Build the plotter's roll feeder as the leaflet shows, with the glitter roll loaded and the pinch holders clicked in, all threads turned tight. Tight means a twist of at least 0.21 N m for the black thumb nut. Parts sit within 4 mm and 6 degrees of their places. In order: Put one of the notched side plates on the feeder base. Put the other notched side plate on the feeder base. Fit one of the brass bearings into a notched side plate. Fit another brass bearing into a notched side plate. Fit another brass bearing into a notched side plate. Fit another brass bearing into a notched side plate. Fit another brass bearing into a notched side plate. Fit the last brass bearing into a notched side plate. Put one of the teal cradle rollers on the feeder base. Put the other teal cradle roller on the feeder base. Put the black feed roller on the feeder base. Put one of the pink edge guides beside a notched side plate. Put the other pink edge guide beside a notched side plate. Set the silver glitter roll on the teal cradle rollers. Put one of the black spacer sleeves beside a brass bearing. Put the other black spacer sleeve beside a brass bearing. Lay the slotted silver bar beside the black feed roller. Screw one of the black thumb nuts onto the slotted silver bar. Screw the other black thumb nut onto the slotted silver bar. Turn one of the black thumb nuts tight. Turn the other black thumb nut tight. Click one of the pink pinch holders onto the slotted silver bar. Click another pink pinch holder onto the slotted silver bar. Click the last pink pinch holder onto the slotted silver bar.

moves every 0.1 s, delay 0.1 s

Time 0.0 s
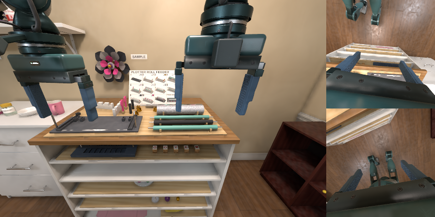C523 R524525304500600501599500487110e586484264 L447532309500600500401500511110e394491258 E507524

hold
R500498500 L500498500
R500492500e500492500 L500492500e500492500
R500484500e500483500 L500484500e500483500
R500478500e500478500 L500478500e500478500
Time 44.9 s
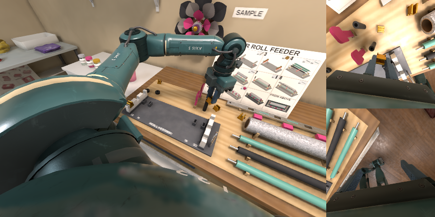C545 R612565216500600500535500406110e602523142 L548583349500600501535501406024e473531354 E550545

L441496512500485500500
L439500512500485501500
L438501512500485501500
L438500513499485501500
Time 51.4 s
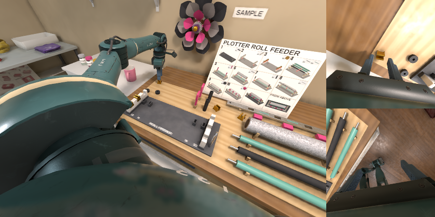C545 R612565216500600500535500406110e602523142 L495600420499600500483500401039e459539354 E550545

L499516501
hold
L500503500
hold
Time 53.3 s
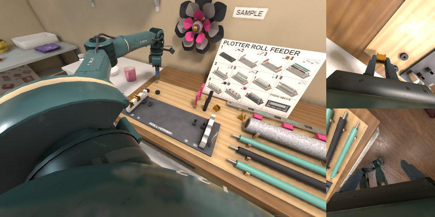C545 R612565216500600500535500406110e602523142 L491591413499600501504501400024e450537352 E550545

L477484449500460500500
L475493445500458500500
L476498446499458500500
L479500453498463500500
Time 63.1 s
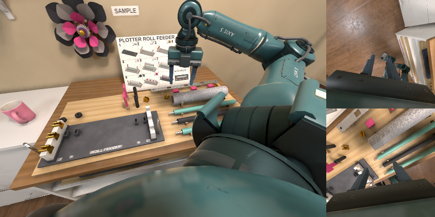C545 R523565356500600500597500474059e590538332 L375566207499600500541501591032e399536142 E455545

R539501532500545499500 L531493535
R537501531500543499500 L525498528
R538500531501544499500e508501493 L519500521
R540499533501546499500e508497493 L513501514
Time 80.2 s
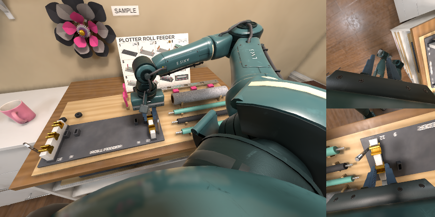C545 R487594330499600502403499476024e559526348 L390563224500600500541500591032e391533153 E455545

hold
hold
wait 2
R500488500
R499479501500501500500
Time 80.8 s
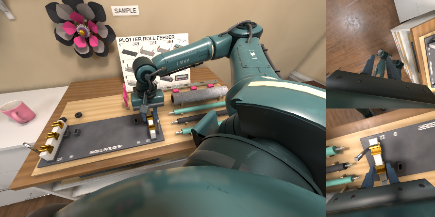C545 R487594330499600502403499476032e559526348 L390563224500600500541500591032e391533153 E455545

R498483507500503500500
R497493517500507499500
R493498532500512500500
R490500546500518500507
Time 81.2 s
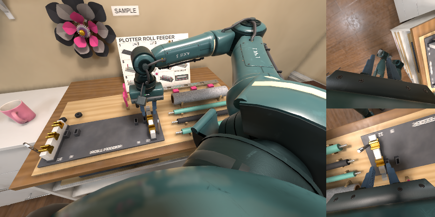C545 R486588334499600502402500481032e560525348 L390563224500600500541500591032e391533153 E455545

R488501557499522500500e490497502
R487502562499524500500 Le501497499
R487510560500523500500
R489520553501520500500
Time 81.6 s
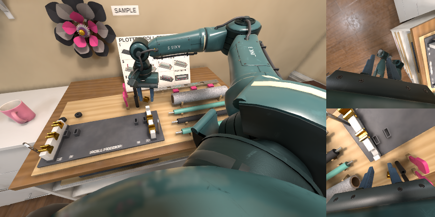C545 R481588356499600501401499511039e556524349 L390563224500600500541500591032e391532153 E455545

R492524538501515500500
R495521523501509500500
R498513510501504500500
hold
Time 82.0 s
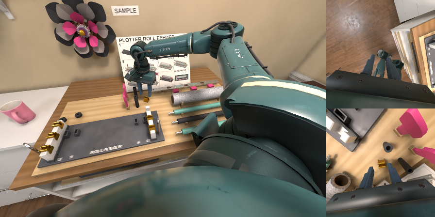C545 R477596373500600501406500533039e548527350 L390564224500600500541500591032e391532153 E455545

hold
R500500500
hold
hold
hold
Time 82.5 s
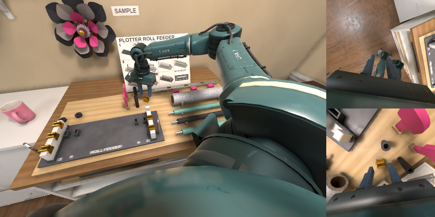C545 R477598374500600501406499534039e547528351 L390564224500600500541500591032e391532153 E455545

R500507500500501500500
R500514500
R501517500500501500500
R500515500
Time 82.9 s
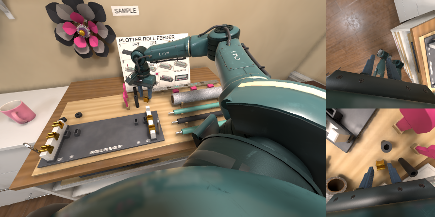C545 R477601374500600501406499535039e547529351 L390564224500600500541500591032e391532153 E455545

R500509500
hold
hold
R500500500500500500461
hold
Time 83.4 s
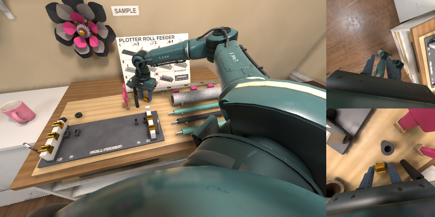C545 R477605374500600501407499536039e546530351 L390564224500600500541500591032e391532153 E455545

hold
hold
hold
hold
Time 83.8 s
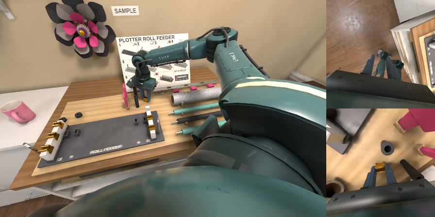C545 R477605374500600501407499536024e546530351 L390564224500600500541500591032e391532153 E455545

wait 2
R500493499
R500484498500499500500
R502471490500495500500
R504462479499489500500
R507460464500480500500
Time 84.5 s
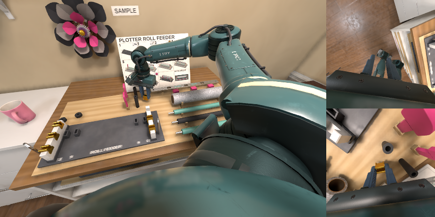C545 R478596371500600501405499531024e550527350 L390564224500600500541500591032e391532153 E455545

R510466452500473500500
R511479447500470499500
R510491450499472499500e512495496
R507503463499479499500
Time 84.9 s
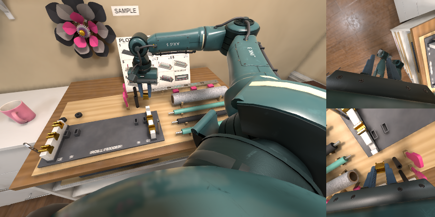C545 R481584354499600502400499498024e557524348 L390564224500600500541500591032e391532153 E455545

R504509476499487500500
R502509488499494500500
hold
R500500500
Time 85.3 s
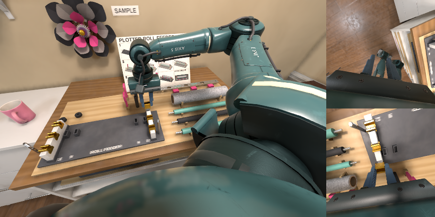C545 R483587342500600501403500476024e558524348 L390563224500600500541500591032e391532153 E455545

hold
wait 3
R500503501
R500505501
R500507501
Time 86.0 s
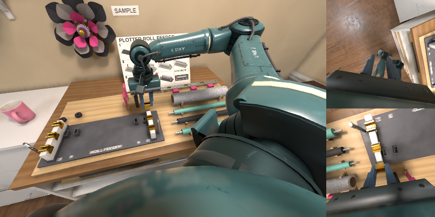C545 R483587343500600501403500476024e558524348 L390563224500600500541500591032e391532153 E455545

R500509500
R501511500
R501512500501500501500
R500510500
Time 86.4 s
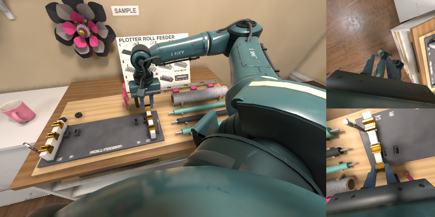C545 R484591343500600501403500476024e558526348 L390563224500600500541500591032e391532153 E455545

R500506500500500500500
R500503500
hold
hold
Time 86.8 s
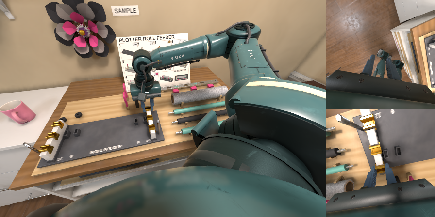C545 R484594343499600501403499476024e558527348 L390563224500600500541500591032e391532153 E455545

hold
hold
R500501500500500500510
R500501500500500500508
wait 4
R500488500
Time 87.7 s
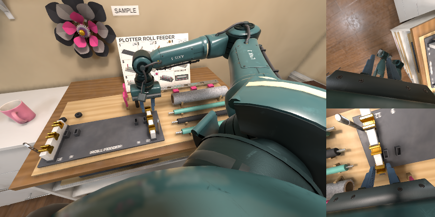C545 R484594343499600501403499476032e558527348 L390563224500600500541500591032e391532153 E455545

R501479500500499500500
R507483502500495500500
R515493504500490500500
R531498507500481500500
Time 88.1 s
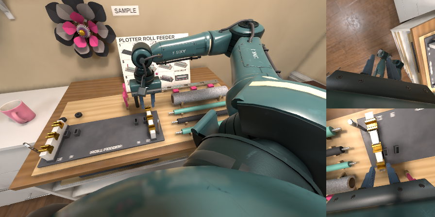C545 R485588343499600501404499473032e560526348 L390563224500600500541500591032e391532153 E455545

R545499509500471500504
R556500511500464500500
R562500513500460499500
R565500513500458499500
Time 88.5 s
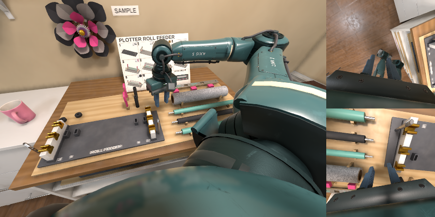C545 R502588347498600501421499439036e578532340 L390563224500600500541500591032e391532153 E455545

R566500513500457499500
R565501514500458499500e539532455
R564501514500458499500
R559507512500461499500
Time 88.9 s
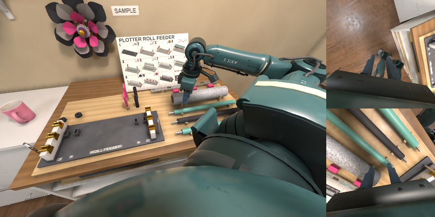C545 R533588353498600500478500402036e602549318 L390564224500600500541500591032e391532153 E455545

R552513510501467499500e519510464
R537518508501476499500e513500475
R523520506500485499500e508498485
R511513503500493499500e503501493
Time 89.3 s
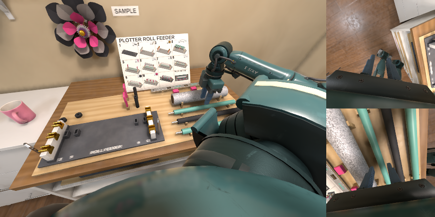C545 R551593357499600501518501402036e607551307 L390564224500600500541500591032e391532153 E455545

hold
hold
hold
hold
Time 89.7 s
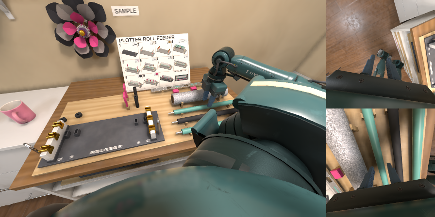C545 R554596358499600501524501403036e608551305 L390564224500600500541500591032e391532153 E455545

hold
R500500500
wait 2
R501510500
R501520501
R501522501
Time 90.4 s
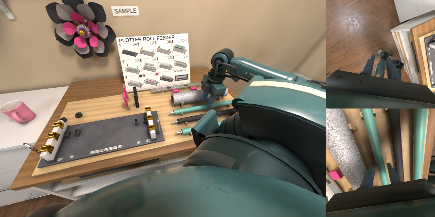C545 R554599358499600501524501403036e608551305 L390564224500600500541500591032e391532153 E455545

R501517500
R500509499
hold
hold
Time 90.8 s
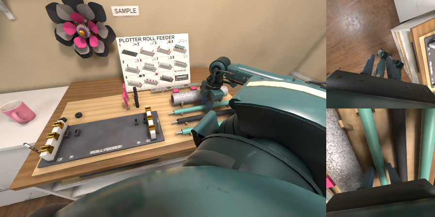C545 R554605358499600501524501403036e608550305 L390564224500600500541500591032e391532153 E455545

R500500500500500500464
hold
hold
hold
hold
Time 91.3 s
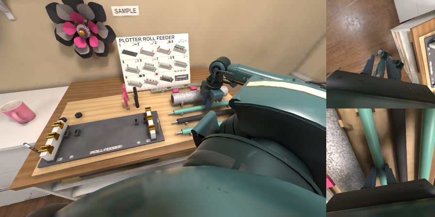C545 R554605358499600501524501403023e608550305 L390564224500600500541500591032e391532153 E455545

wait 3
R499494500
R496485500e499504502
R488472498
R478462495
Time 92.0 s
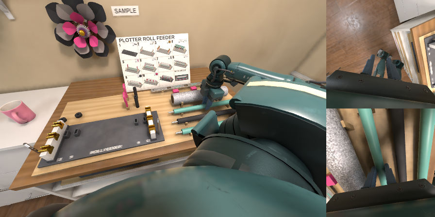C545 R554602358499600501524501403023e608551305 L390564224500600500541500591032e391532153 E455545

R466464492
R457473491
R451485490
R449493489
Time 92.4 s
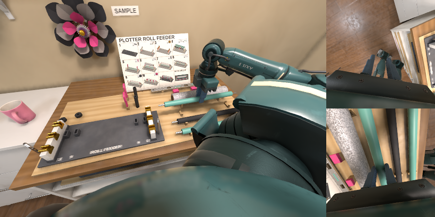C545 R540588355500600501524501403023e604547315 L390564224500600500541500591032e391532153 E455545

R449498488
R449500488
R448500488
R449500489
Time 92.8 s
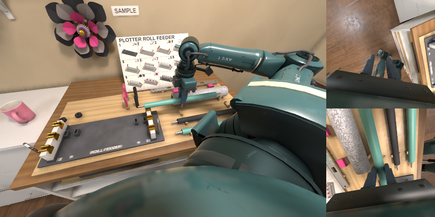C545 R519587350500600501524501403023e591539331 L390564224500600500541500591032e391532153 E455545

R448500489e457478529
R448499488
R448498489
R449499489
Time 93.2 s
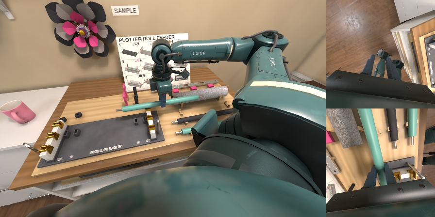C545 R497587345500600501524501403023e572530343 L390563224500600500541500591032e391532153 E455545

R448500489
R448499489
R448499489
R449499489e448492502
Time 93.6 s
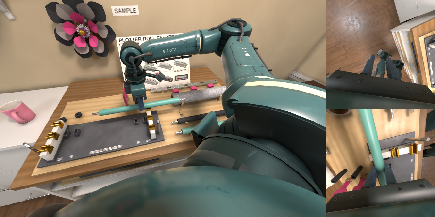C545 R472587339500600501524501403023e543524350 L390563224500600500541500591032e391532153 E455545

R449499489e448493498
R450499489e448494494
R454500490e453498492
R460499492
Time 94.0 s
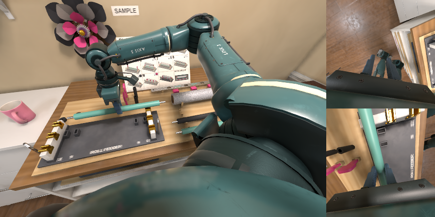C545 R453587334500600501524501403023e526522349 L390564224500600500541500591032e391532153 E455545

R472499495
R483499497
R492499499
hold
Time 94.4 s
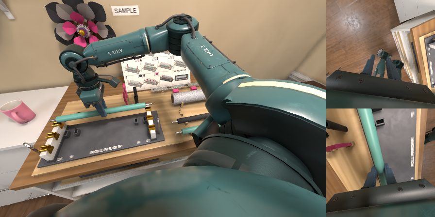C545 R440587331500600501524501403023e514523346 L390564224500600500541500591032e391532153 E455545

hold
hold
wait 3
R501502501
R501505502
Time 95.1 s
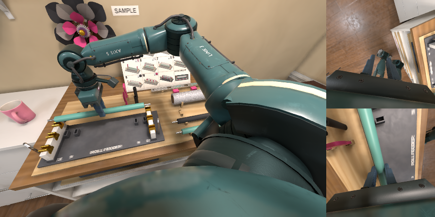C545 R440587331499600501524501403023e513523346 L390564224500600500541500591032e391532153 E455545

R501508501
R500510500500500501500
R500512500
R500513500
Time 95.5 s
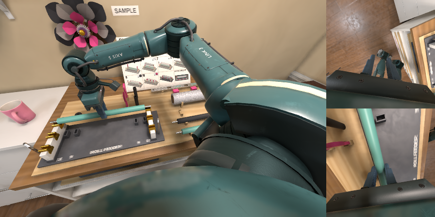C545 R440591332499600501524501403023e513524346 L390564224500600500541500591032e391532153 E455545

R500510500
R500508500
R500504500500499500500
hold
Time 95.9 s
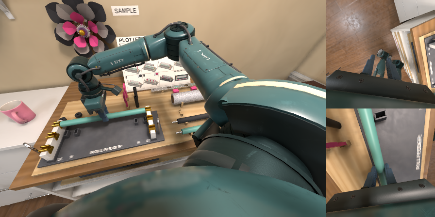C545 R440595332499600501524501403023e513527347 L390563224500600500541500591032e391532153 E455545

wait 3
R500502500500499500510
R500502500500499500509
hold
hold
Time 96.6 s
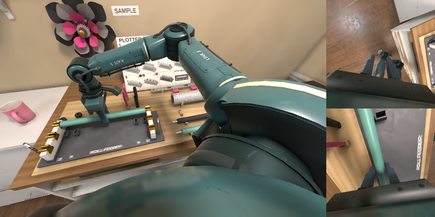C545 R440595332499600501525501403032e513527347 L390564224500600500541500591032e391532153 E455545

R500499500
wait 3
R500491500
R501482500
R505476500
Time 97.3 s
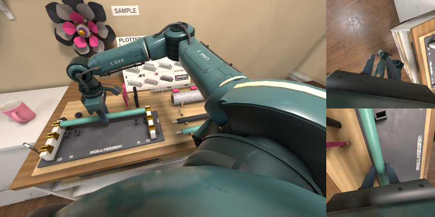C545 R440594332499600501525501403032e513526347 L390564224500600500541500591032e391532153 E455545

R512477500
R525486500
R538495499500500500504
R551500500
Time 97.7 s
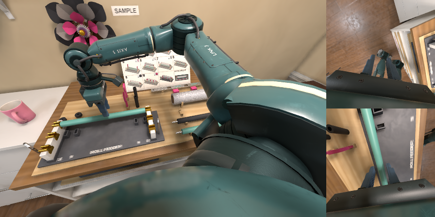C545 R445585332499600501525501403032e519522348 L390564224500600500541500591032e391532153 E455545

R560500499e557499505
R564500499
R564500499500500499500
R565501499
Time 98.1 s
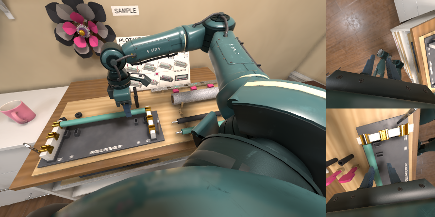C545 R469585332498600501525502403036e543523350 L390564224500600500541500591032e391532153 E455545

R565500499
R565500499
R565500499
R565501499
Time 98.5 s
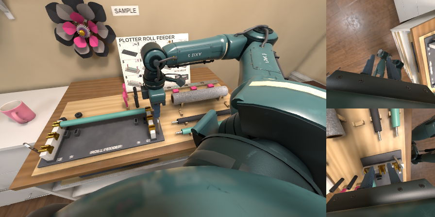C545 R497585331498600501525502403036e572530344 L390564224500600500541500591032e391532153 E455545

R565500499
R564500499e555538441
R564500500e545536435
R564502499499500499500e539522428
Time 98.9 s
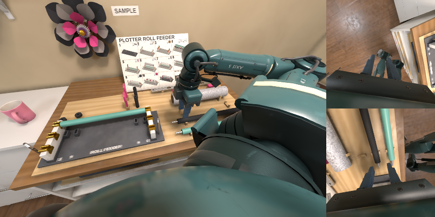C545 R524586331498600501525502403036e599544322 L390564224500600500541500591032e391532153 E455545

R564504499e533501424
R559513499e526485426
R550521500
R537522500
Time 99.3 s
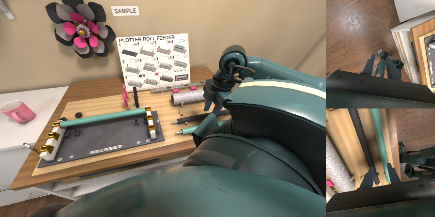C545 R550588331498600500525501403036e613547291 L390564224500600500541500591032e391532153 E455545

R522518500
R511511500
hold
hold
